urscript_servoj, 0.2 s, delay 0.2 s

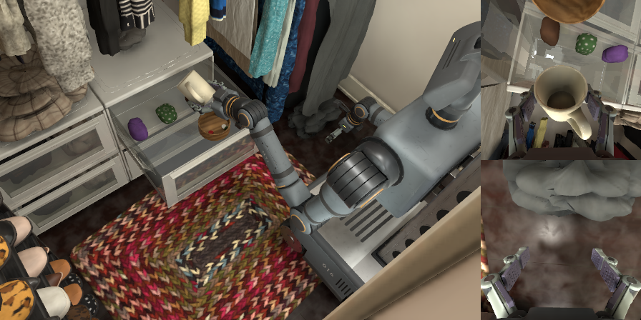R joints -17 11 100 13 -68 -1, 388 -260 54, 25 4 -97, 5 -100 -3, 106. L joints 6 -1 120 -9 -61 -159, 616 242 416, 90 12 -41, -23 95 -23, 77. Torso joints 111. Camera -84 706 1378, 39 -37 -85, -61 -79 6
servoj([-0.2951, 0.1939, 1.7427, 0.2220, -1.1849, -0.0254]) # right
rq_move(0) # right
servoj([0.1096, -0.0188, 2.0999, -0.1536, -1.0624, -2.7760]) # left
rq_move(70) # left
set_torso([0.111])

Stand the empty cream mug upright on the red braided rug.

servoj([0.1223, 0.3354, 2.1254, -0.0765, -1.0389, -2.2412]) # left
rq_move(141) # left
